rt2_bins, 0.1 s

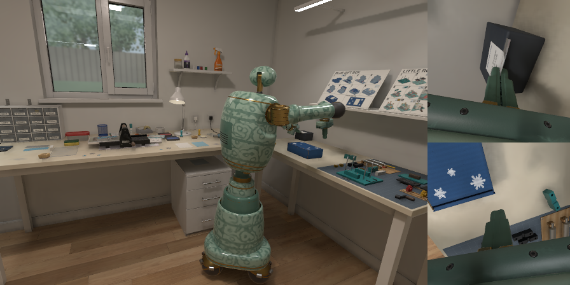R 586 -90 160, 22 0 -98, 98 2 22, 0. L 797 400 83, 92 12 -37, -37 -5 -93, 0. Base. Camera -712 -1257 501, 36 90 -26, 93 -36 4

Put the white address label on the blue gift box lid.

0 128 128 128 128 128 128 255 123 126 141 128 128 128 255 128 128 128
